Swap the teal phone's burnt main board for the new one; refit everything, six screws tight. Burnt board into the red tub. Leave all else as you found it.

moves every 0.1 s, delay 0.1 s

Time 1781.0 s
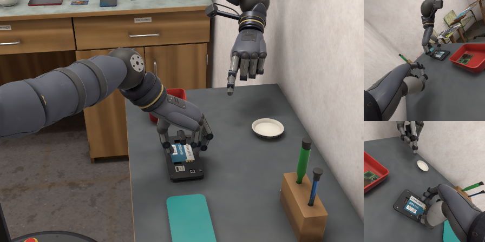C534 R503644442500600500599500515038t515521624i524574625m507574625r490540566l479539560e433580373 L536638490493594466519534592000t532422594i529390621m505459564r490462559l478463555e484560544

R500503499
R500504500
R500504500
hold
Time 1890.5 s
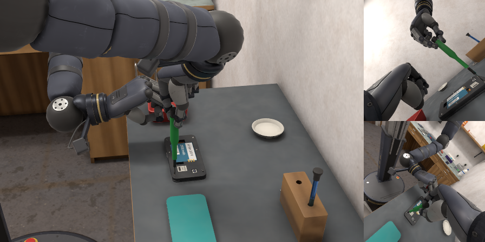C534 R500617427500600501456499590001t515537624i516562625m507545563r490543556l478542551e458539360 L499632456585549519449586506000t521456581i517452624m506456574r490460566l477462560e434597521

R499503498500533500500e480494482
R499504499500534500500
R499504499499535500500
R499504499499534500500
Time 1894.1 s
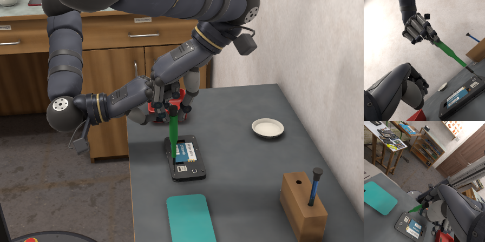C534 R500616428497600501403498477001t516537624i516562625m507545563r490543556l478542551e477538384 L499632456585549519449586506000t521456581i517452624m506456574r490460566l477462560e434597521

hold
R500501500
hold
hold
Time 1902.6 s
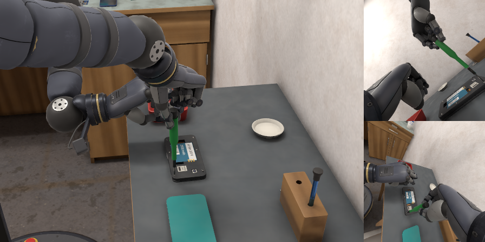C534 R499617426502600501557498582001t516537624i516562625m507545563r490543556l478542551e441538347 L499632456585549519449586506000t521456581i517452624m506456574r490460566l477462560e434597521

hold
hold
R499503499500507501500
R498503499500515501500
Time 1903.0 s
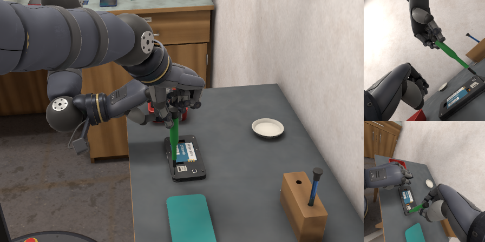C534 R499617427502600501564498577001t516537624i516562625m507545563r490543556l478542551e440539347 L499632456585549519449586506000t521456581i517452624m506456574r490460566l477462560e434597521

R498503500500524500500
R498503500499530500500
R499503500500534500500
R500503500500535500500
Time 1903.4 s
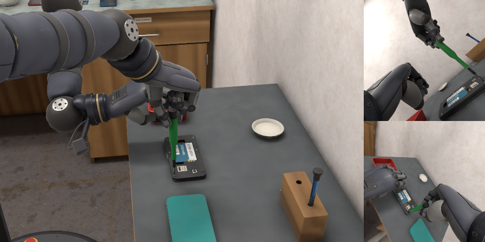C534 R498617427502600500584498554001t516537624i516562625m507545563r490543556l478542551e437545348 L499632456585549519449586506000t521456581i517452624m506456574r490460566l477462560e434597521

R500503501500535500500
R500503501499535500500e509525518
R499503501499534500500
R499503501500533500500
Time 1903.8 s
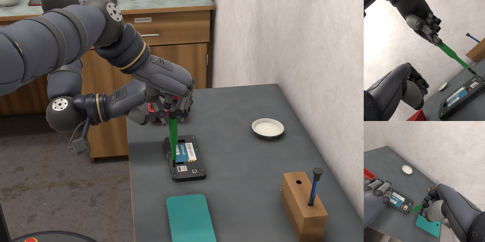C534 R498617427502600499600498500001t516537624i516562625m507545563r490543556l478542551e439558356 L499632456585549519449586506000t521456581i517452624m506456574r490460566l477462560e434597521

R499502501500528501500
R500502500499520501500
R500503500499511500500
hold
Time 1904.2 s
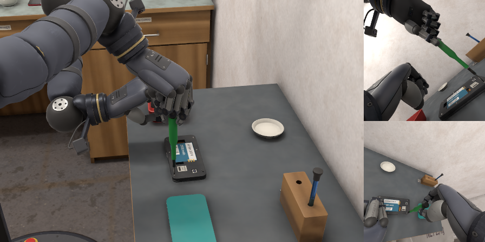C534 R498617427502600499594498467001t516537624i516562625m507545563r490543556l478542551e441564362 L499632456585549519449586506000t521456581i517452624m506456574r490460566l477462560e434597521

hold
hold
R500501499
R500499499
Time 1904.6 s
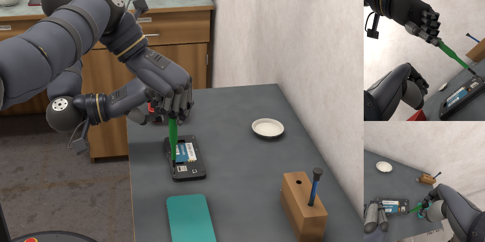C534 R498617428502600499593497464001t516537624i516562625m507545563r490543556l478542551e442565363 L499632456585549519449586506000t521456581i517452624m506456574r490460566l477462560e434597521

R500498500t502519493
R500496500500498500500
R500496500500489500500e499488490
R500499499500477501500e494480481
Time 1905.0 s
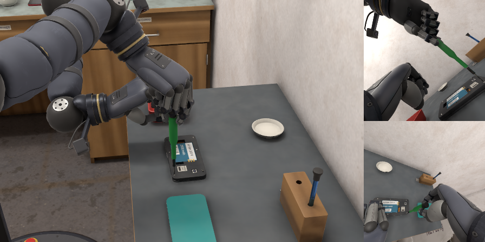C534 R498616427502600499594498465001t516537624i516562625m507545563r490543556l478542551e442565362 L499632456585549519449586506000t521456581i517452624m506456574r490460566l477462560e434597521

R501500498500461501500
R500500498500450500500
R500499498500449500500
R500500499501452500500e498465483
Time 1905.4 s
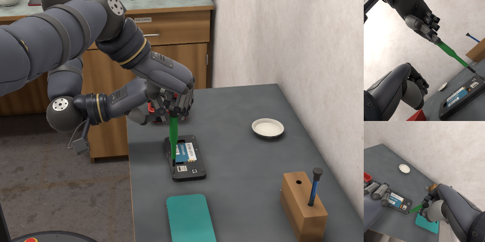C534 R498616427501600498599499516001t516537624i516562625m507545563r490543556l478542551e437554352 L499632456585549519449586506000t521456581i517452624m506456574r490460566l477462560e434597521

R501499500501458500500
R502498500501465500500e512470495
R502499500501469500500
R502500499501471500500
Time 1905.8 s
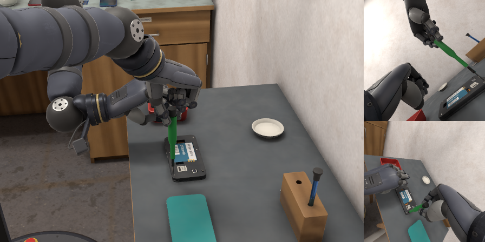C534 R498616427502600500571499571001t516537624i516562625m507545563r490543556l478542551e439540347 L499632456585549519449586506000t521456581i517452624m506456574r490460566l477462560e434597521

R501500499501472500500
R501499500500472500500
R501499500500471500500e514498508
R501500501500470500500
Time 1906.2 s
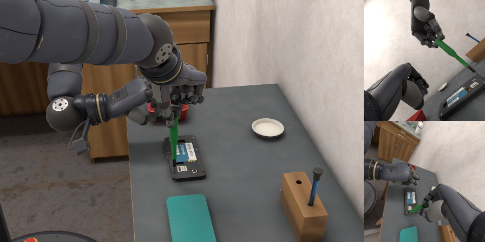C534 R499616426502600501536499593001t516537624i516562625m507545563r490543556l478542551e445534349 L499632456585549519449586506000t521456581i517452624m506456574r490460566l477462560e434597521

R501500501500462500500
R500500502500452501500
R501499502501445500500e534509530
R501500502501443500500
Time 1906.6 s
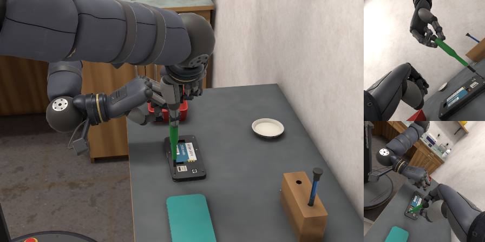C534 R499616426501600501481499598001t516537624i516562625m507545563r490543556l478542551e453537355 L499632456585549519449586506000t521456581i517452624m506456574r490460566l477462560e434597521

R501500502500443500500e538501540
R501500502499444500500
R501499502499444500500
R499500502499444500500e526496539
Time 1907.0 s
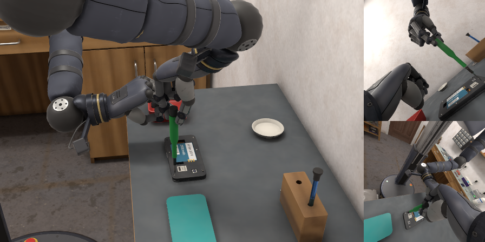C534 R500616427499600503410498543001t516537624i516562625m507545563r490543556l478542551e471539374 L499632456585549519449586506000t521456581i517452624m506456574r490460566l477462560e434597521

R500500501499451499500
R500500500498463499500
R500501500499478500500
R500501499499491500500
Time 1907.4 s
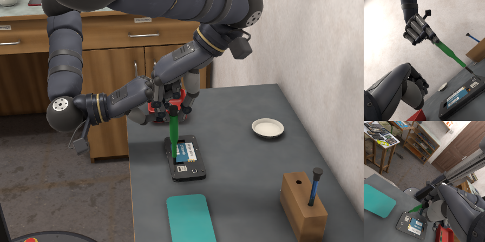C534 R500616428498600501401498484001t516537624i516562625m507545563r490543556l478542551e476537383 L499632456585549519449586506000t521456581i517452624m506456574r490460566l477462560e434597521

R500502499
hold
hold
hold
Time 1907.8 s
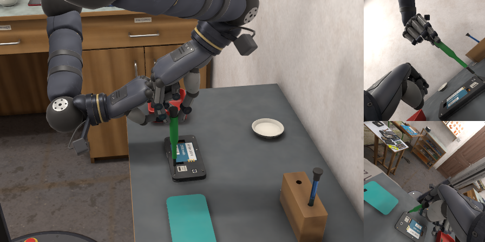C534 R500616428498600501403498477001t516537624i516562625m507545563r490543556l478542551e477537385 L499632456585549519449586506000t521456581i517452624m506456574r490460566l477462560e434597521

R499500500
R499501500
hold
hold
